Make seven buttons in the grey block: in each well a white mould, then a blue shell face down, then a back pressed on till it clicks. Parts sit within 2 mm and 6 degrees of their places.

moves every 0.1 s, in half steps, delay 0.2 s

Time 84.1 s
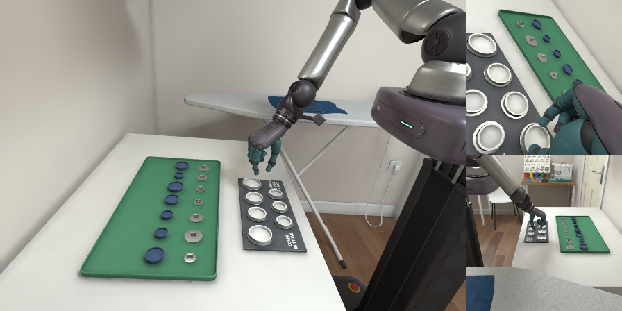C526 R528590414500600500414500448013t515526624i515564626m506543574r490540566l478539560e589469470

R536524472t500503500i500497500m500500501r500500501l501500500e510538515
R524518482t500503499i500498499m500501500r500499500e507532509
R511512490t500507499i500495499m500500498r500500498l500501498
R506506497t500501500i500499500m500501500r499500500l500501500
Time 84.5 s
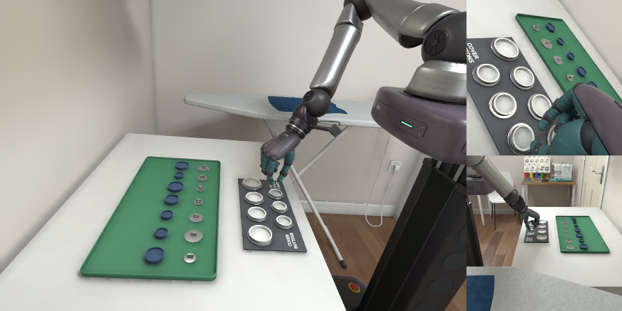C526 R536594408500600500415500448006t515531624i516560625m506543574r490540566l479539559e592476473

Rt500504499i500496499m500500499r500500499l500500499
Rt500497501i499504501m500500502r500500502l500499501
Rt500499501
Rt500498501r500500501l500500501
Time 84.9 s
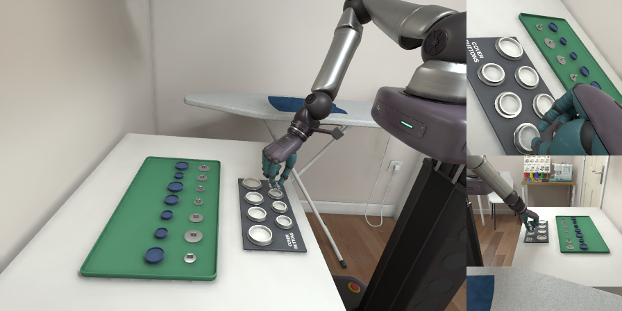C526 R537595407500600500415500448001t515534623i516557624m506544573r490540565l479539559e592479474

R500502498t500504501i500497501
R500510498t500506500
R500516500t500506500i501495500
R502520500t500506500i501493500
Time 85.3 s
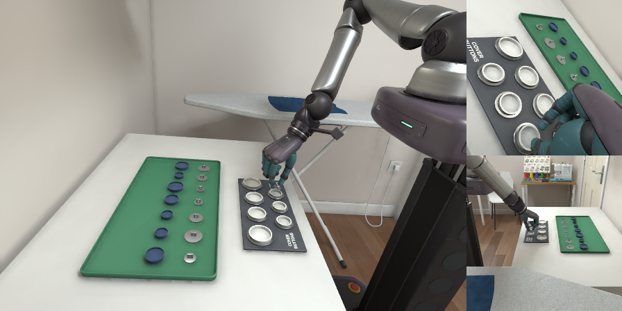C526 R537595407500600500414500448002t515534625i516559626m506544575r490540566l478539560e592479474

R502520500t500505500
R502520498t500502500
R502518500t500504499i501495499m500500498r500500499l500500499
R500514500t500505499m500500497r500500498l501500498
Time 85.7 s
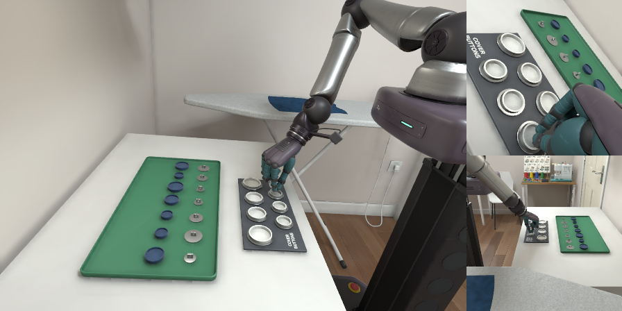C526 R537599407500600500414500448000t515540625i516553626m506544575r490540566l478539560e592482475

R502510498m500500497r500500497
Rm500500498l501501498
R503502495i500496499r500501499
R503500495
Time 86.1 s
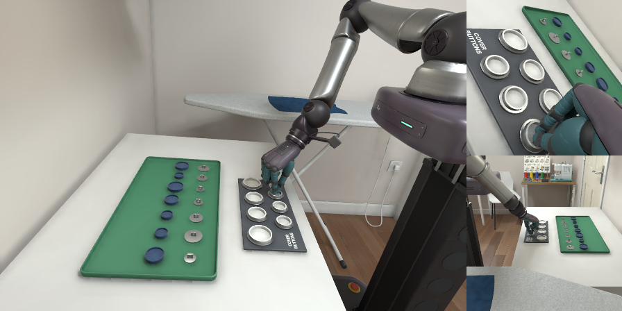C526 R537601407500600500414500448000t515541625i517552626m506544572r490540564l479539558e592485475

R505500495
R505500495m500500501l500499501
hold
R503500495t501503498i501497499
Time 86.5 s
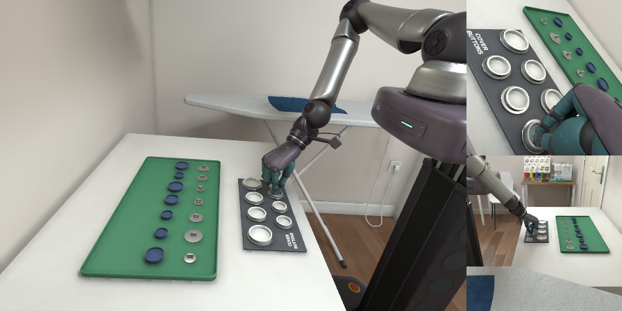C526 R538601407500600500414500448000t515541625i516552626m506544571r490541563l479540557e592485475

R504496497
R504488497
R502476500t500504499
R498462502i500499500r500500501
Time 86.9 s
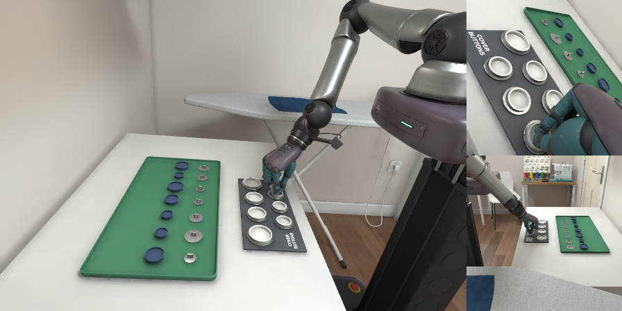C526 R538601406500600500415500448000t515540625i517551625m506544572r490541564l479539558e592486475

R495454507
R490452514m500500501l500500501
R488460516t500507499i500496499m500499500l500501500
Rm500500499r500500499
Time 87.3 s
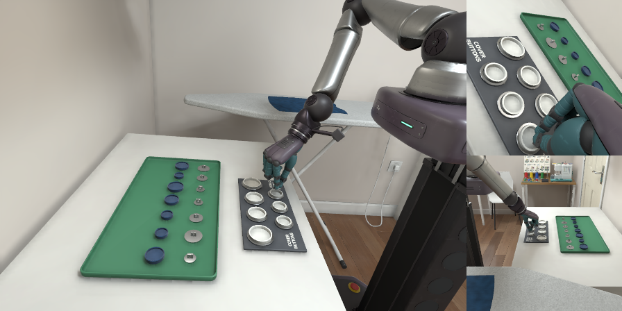C526 R538595407500600500414500448000t515540625i517552626m506544572r490541564l479539558e592480474

Rt500506499l500500499
Rt501504499i501496499m500500499
Ri501497499
Rt501503498m500500501r500500501l501500500
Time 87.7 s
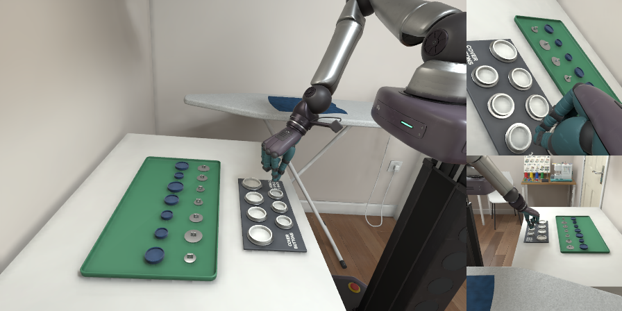C526 R536591409500600500414500448000t514541625i516553626m506544571r490541564l478540558e592473473

Rl501500501
Rt500503499i500499500
Rt500503499m500500501l500500501
Rt500504499i500499500r500500501
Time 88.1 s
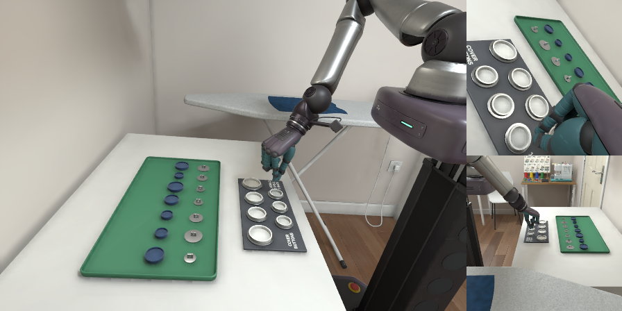C526 R536591409500600500414500448000t515540625i517551625m506544572r490541564l479539558e592473473

Rt500505498i500497499r500499500
Rm500500499r500500499l500500499
Rm500500498
R494498499t501502499i501499499
R478498499t500489501i499511502m500500501
R451496499t500474501i498526501m500500503r500500502l500500502
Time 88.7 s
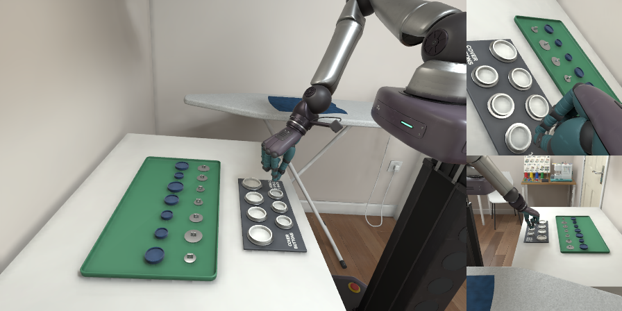C526 R536591409500600500414500448000t514541624i517552626m506544571r490541564l479539558e592473473

R425496499t500469500i498531500
R398494497
R376494494
R362494494t500497499i500503499
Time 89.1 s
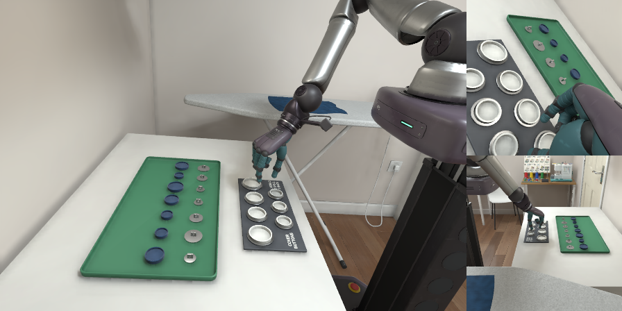C526 R528591409500600500414500448030t515516625i515578627m506544574r490541565l478539559e587472471

R355494493
R353496493
R351498494
R352502496
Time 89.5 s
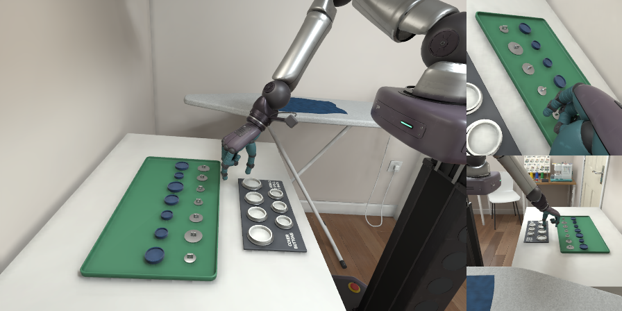C526 R506590408501600500415500448039t515510624i515584625m506544574r490541566l478539560e570469463

R356506495
R366510496
R386514495e425526430
R415520496e441530446
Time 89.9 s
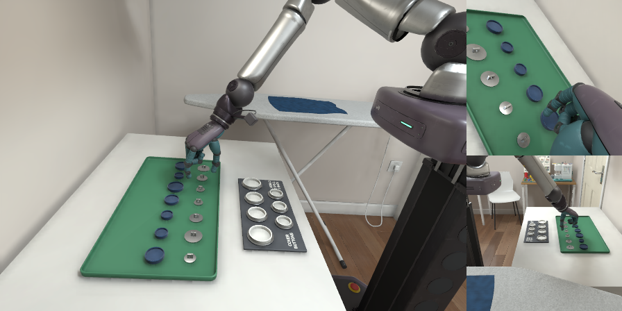C526 R481591408501600500415500448039t515510624i515584625m506544574r490541566l478539560e553469451

R445520498e460528463
R471518498e479524483
R488510500e491516495
R496504501e496508499
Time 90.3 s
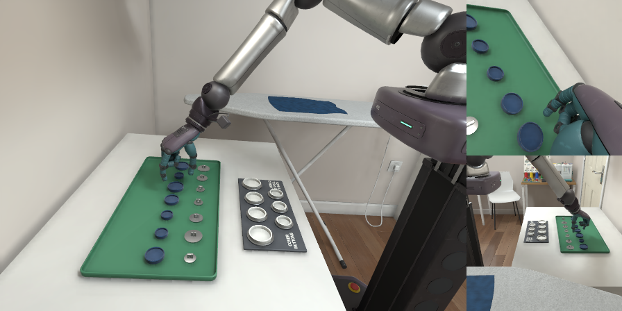C526 R468595408501600500415500448039t515510624i515584625m506544574r490541566l478539560e543474442

Re498504500
hold
hold
R502518500t500506501i500495500
R502536500
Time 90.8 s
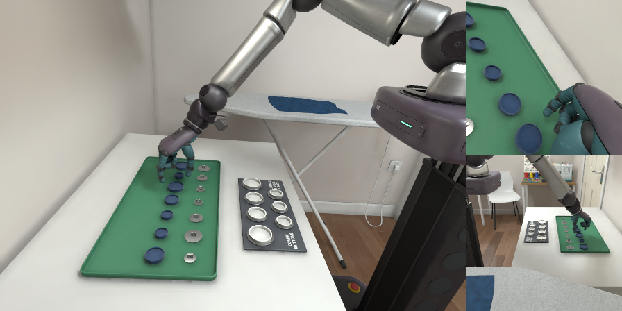C526 R466596408500600500415500448039t515510624i515584625m506544574r490541566l478539560e542476441

R502542500i500495500
R502536500t500503500i500495500
R502522500t500503500i500495500
Rt500503500i500495500
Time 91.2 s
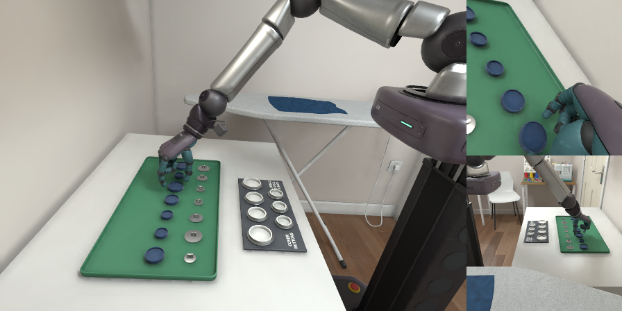C526 R466600408500600500414500448031t515515625i515580625m506544574r490541566l478539560e541480442

Rt500504500i500495500
R502500500t500505500i500495500
Rt500503499i500497499
Rt501507499i501493499m500500498r500500498l501500498
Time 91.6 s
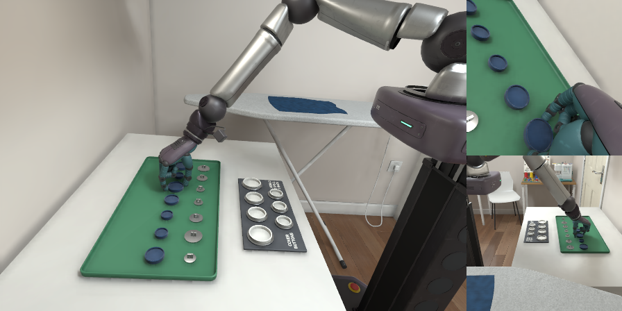C526 R466603408500600500414500448026t515518625i515574626m506544574r490541566l478539560e541482442

Rt501509498i501491498m500500497r500500497
Rl501500497
Rt501509499i501491499m500500497r500500497
Rm500500497r500500497l501500497
R502492500m500500497
R502478500m500500497r500500497l500500498
R511464492500498500500m500500497l500500498
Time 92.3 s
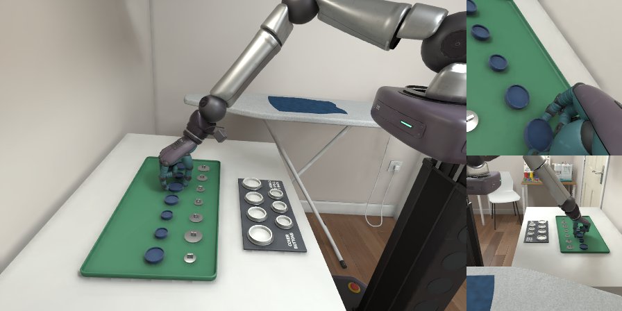C526 R466603408500600500414500448025t515519624i515574625m506544570r490541562l479539556e541482442

R526454482500496498500
R551450462498494498500m500500497r499501497l500501498
R576452442495492497500
R596458427495490497500
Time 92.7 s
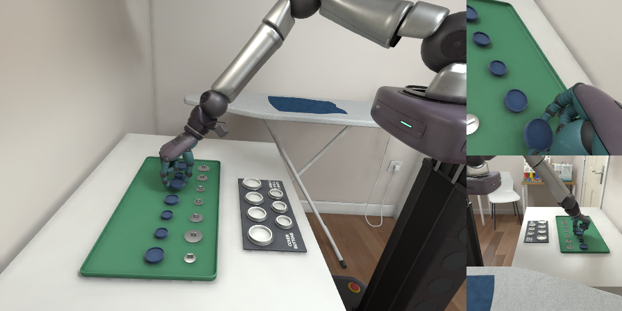C526 R468599407500600500415500447025t515519625i515574626m506544566r491540559l479539553e542478442

R607464419495490495500m500501498r500501499l500501499
R613470417495490495500
R615474414493490495500
R615478414493488495500r500501499l500501499
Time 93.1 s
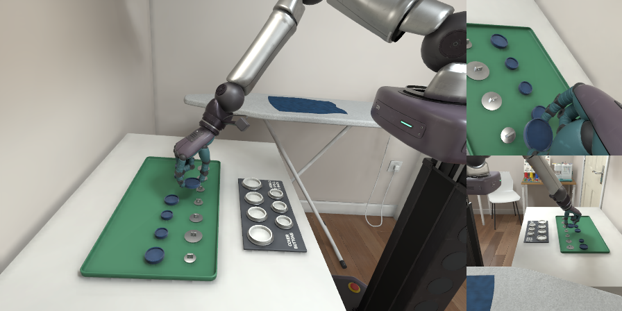C526 R481592396502600498418500443025t515519625i515574626m506544564r490541557l479541552e547470444

R615482414493488495500
R615488414493488495500
R615494414495490495500
R606500422495490497500
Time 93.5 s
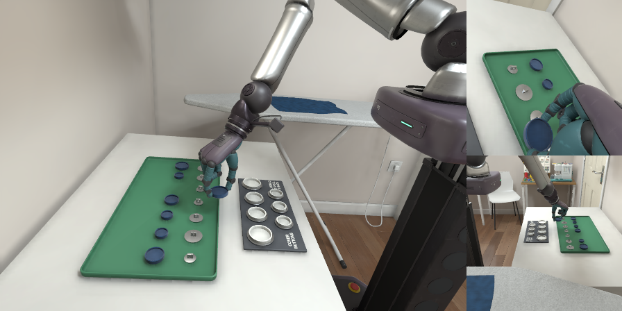C526 R500588382505600495421500438025t515519625i515574626m506545563r490542556l478542551e550467447

R589504432495492497500e494536511
R568510452e494540511
R544514469498496498500
R526512482
